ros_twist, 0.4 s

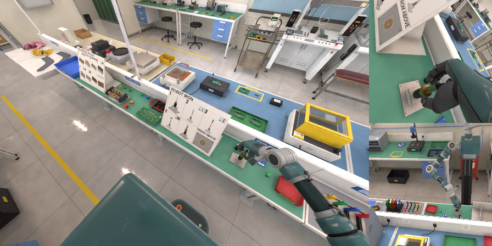R 523 -84 105, -1 1 -100, 68 73 0, 31, tips 15 24 124, 24 69 125, 6 70 126, -10 40 66, -21 39 60. Base. Camera 115 37 756, 49 34 -80, 56 -83 0

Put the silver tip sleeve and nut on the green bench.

twist: {linear: {x: -0.001, y: -0.003, z: 0.037}, angular: {x: 0.01, y: 0.00, z: -1.15}}
gripper: {position: 0.031}
thumb: {thumb_x: 0.000, thumb_y: 0.000, thumb_z: 0.000}
index: {index_x: 0.000, index_y: 0.000, index_z: 0.000}
middle: {middle_x: 0.000, middle_y: 0.000, middle_z: 0.000}
ring: {ring_x: 0.000, ring_y: 0.000, ring_z: 0.000}
little: {little_x: 0.000, little_y: 0.000, little_z: 0.000}
cmd_vel: {linear: {x: 0.000, y: 0.000}, angular: {z: 0.000}}
